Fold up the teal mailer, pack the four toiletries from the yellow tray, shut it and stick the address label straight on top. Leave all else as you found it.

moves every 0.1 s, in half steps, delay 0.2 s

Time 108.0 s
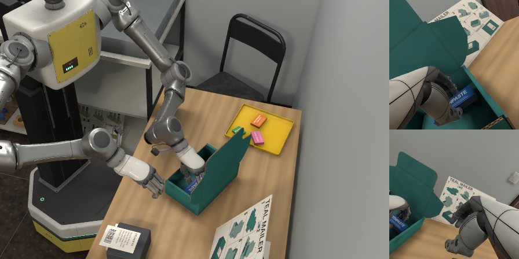C546 R480791465529596504585476453036t514525634i525577635m506577635r489578631e361732447 L517834499514598489424518562025t515471634i525429635m506428635r489428631e495796610

L504522502t500495499i500503500m500501500r500501500
L502508503t500500499i500499500m500499500r500499500
Lt500500499
Lt500501500m500499500r500499500
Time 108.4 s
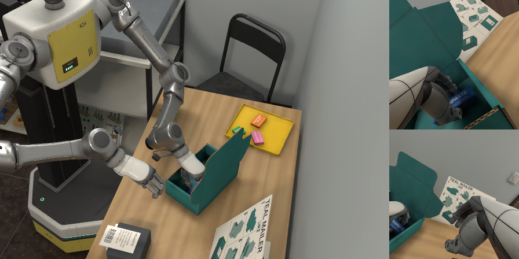C546 R480791465529596504585476453036t514525634i525577635m506577635r489578631e361732447 L518840499514598489424518562027t515472634i525428636m506428635r489428631e494798610

Li500499500m500499500r500499500
Lt500501500i500498500m500498500r500498500
Lt500503500i500496500m500496500r500496500
hold
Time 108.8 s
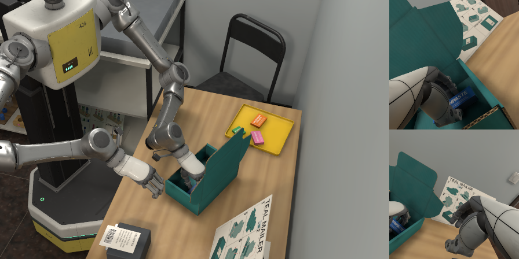C546 R480791465529596504585476453036t514525634i525577635m506577635r489578631e361732447 L518840499514598488424518562030t515473634i525427635m506426635r489426631e494798610

Li500497500m500497500r500497500
Lr500498500
Lt500501500
Li500499500
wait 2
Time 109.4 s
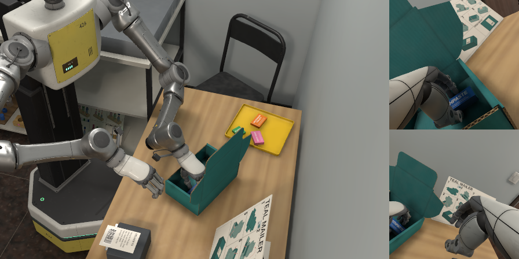C546 R480791465529596504585476453036t514525634i525577635m506577635r489578631e361732447 L518840499514598488424518562038t514476634i525422635m507422635r489422631e494798610

hold
hold
L501498504
L502498506
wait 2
L498474504
L496448505501500502500
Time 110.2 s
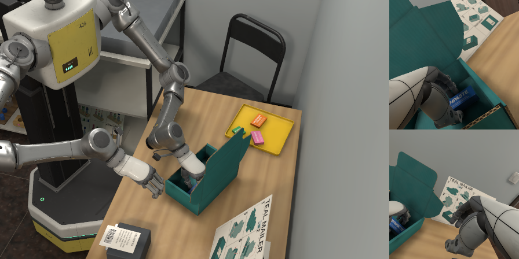C546 R480791465529596504585476453036t514525634i525577635m506577635r489578631e361732447 L518840500514598488424518562038t514476634i525422635m507422635r489422631e494798611

L488426511508500509500
L483416521513500515500t500502500i500499500m500498500r500498500e528462484
L494414538514500517500e535460495
L511424555516500516500i500498500m500498500r500498500e536466514
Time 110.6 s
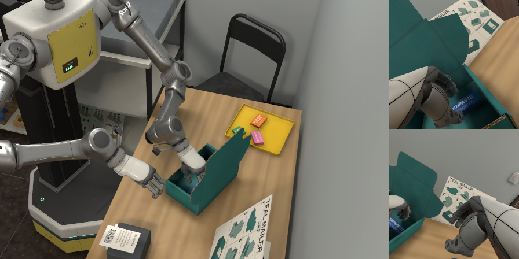C546 R480791465529596504585476453036t514525634i525577635m506577635r489578631e361732447 L516828501509599492423513563038t514476634i525422635m507422635r489421631e498793610

L535452573510500510500t499503500i500497500m500497500r500497500e535478541
L555478584t500502500i500498500m500498500r500498500e533488567
L566492590t499505500i500495500m500495500r500495500e531492581
L568494589503500501500t500502500i500498500m500499500r500499500
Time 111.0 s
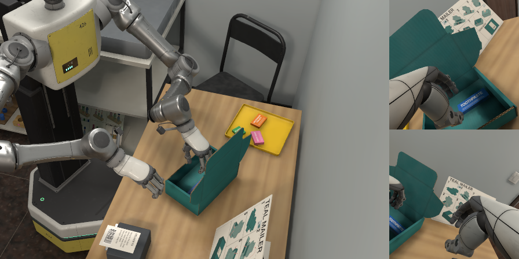C546 R480791465529596504585476453036t514525634i525577635m506577635r489578631e361732447 L520816514501600499423501563044t514479634i525419635m507419635r489418631e506789619

L567498588t499504500i500496500m500496500r500496500
L566498586t500501500i500499500m500499500r500499500
L567498588t499505500i500496500m500495500r500495500
L565498589500498500500t500501500i500499500m500499500r500499500
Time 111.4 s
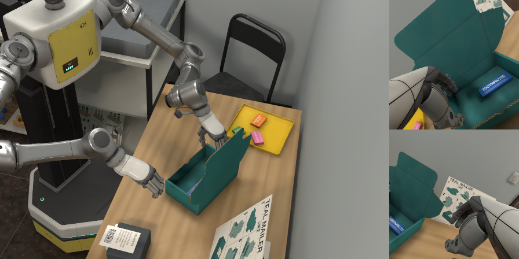C546 R480791465529596504585476453036t514525634i525577635m506577635r489578631e361732447 L534815532500600500423500563051t513483634i525415635m507415635r489415631e510787637

L565500589t499504500i500496500m500496500r500496500e509478581
L565504589500498500500i500497500m500497500r500497500
L564506590500498500500i500497500
L562504588500496500500t500502500
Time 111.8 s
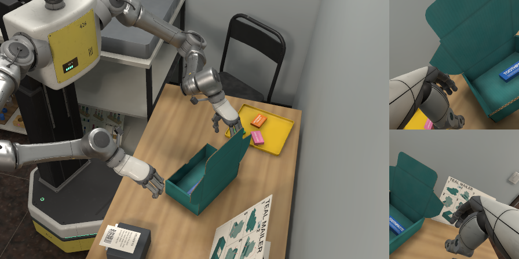C546 R480791465529596504585476453036t514525634i525577635m506577635r489578631e361732447 L548815551500600500422500563058t513486634i525412635m507412635r489411631e511783655

L562506584
L561508582500496500500
L560508580
L557510577500496500500
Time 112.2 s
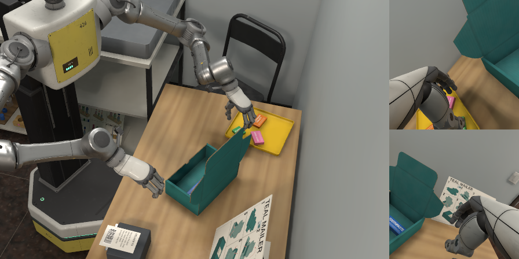C546 R480791465529596504585476453036t514525634i525577635m506577635r489578631e361732447 L561817570500600500421500561062t512488634i525410635m507410635r489409631e510779670

L555512574500496500500e496478537
L556514571499496498500e497480531
L556516568501494497500
L551514564
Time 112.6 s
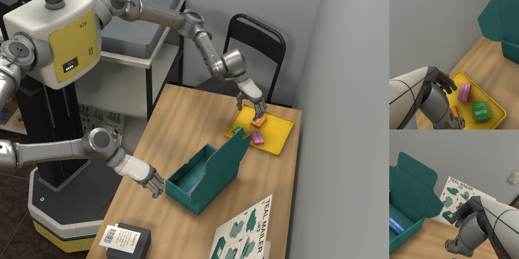C546 R480791465529596503585476453036t514525634i525577635m506577635r489578631e361732447 L574819586499600500419500559062t512488634i525410635m507410635r489409631e508774679

L533506541500498500500
L509502513500498500500
L498498501
hold
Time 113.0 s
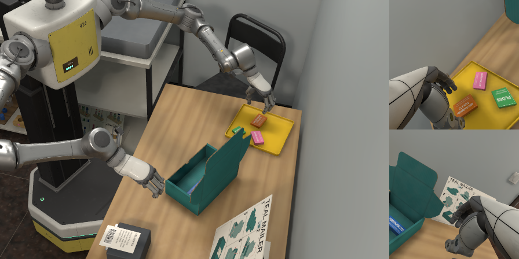C546 R480791465529596503585476453036t514525634i525577635m506577635r489578631e361732447 L583822597499600500418500557062t512488634i525410635m507410635r489409631e508772682

hold
hold
L497498499
L496498498
hold
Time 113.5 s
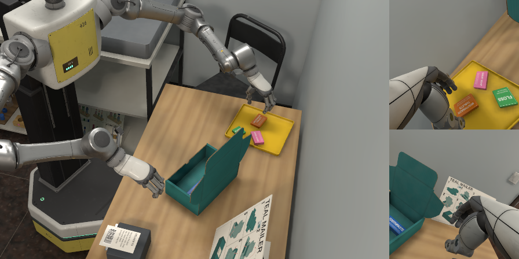C546 R480791465529596503585476453036t514525634i525577635m506577635r489578631e361732447 L583822597500600500418500557062t512488634i525410635m507410635r489409631e508773682

hold
hold
L505522497
L512548489
L514558488
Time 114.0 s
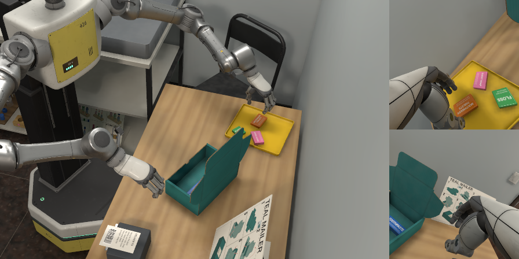C546 R480791465529596503585476453036t514525634i525577635m506577635r489578631e361732447 L583822597500600500418500557062t512489634i525410635m507410635r489409631e508774681

L512552489500498500500
L507542493
L503532498
L498528501
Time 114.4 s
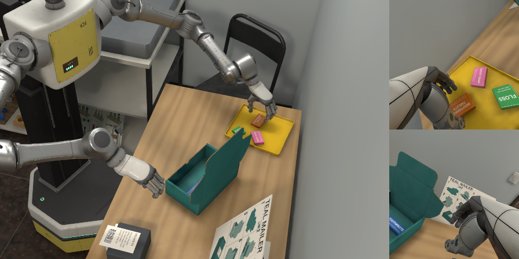C546 R480791465529596503585476453036t514525634i525577635m506577635r489578631e361732447 L586835594499600500417499556062t512489634i525410635m507410635r489409631e507779675

L497524502
L498514501
hold
hold
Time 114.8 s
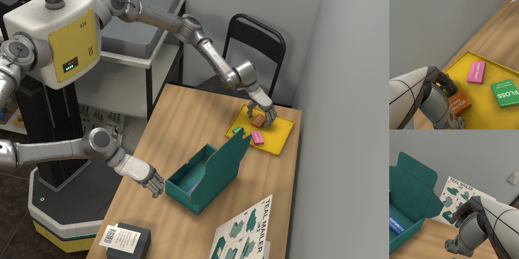C546 R480791465529596503585476453036t514525634i525577635m506577635r489578631e361732447 L586841594499600500417499556062t512489634i525410635m507410635r489409631e506782674

Lt500498500i500502500m500501500r500502500
Lt501494500i500505500m500505500r500505500
L498500501t501491500i500509500m500508500r500508500
Lt502489500i500510500m500511500r500510500
Lt500499500i500501500m500500501r500505500
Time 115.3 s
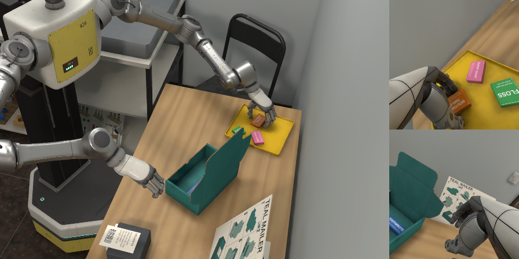C546 R480791465529596503585476453036t514525634i525577635m506577635r489578631e361732447 L586841594500600500417500556053t513483634i525415635m507414635r489414631e506782674

Lt500495500i499503500m500501500r500505500
Lt500490498i499505499m500501499r500503500
Lt501487498i499508499m500503499r500503500
Lt501488498i500508499m500504500
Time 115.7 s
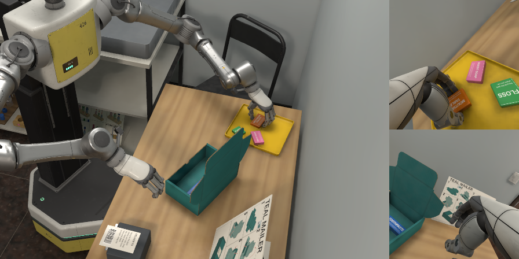C546 R480791465529596503585476453036t514525634i525577635m506577635r489578631e361732447 L586841594500600500417500556043t514478634i525419635m507419635r489421632e506782674

Lt500489498i500508499m500504500r500503499
Lt500489498
Lt500489498
Lt500488498
Lt500488498m500502499
Lt500488498
L498496501t500488498
L498482501t500488498
L498462501t500488498
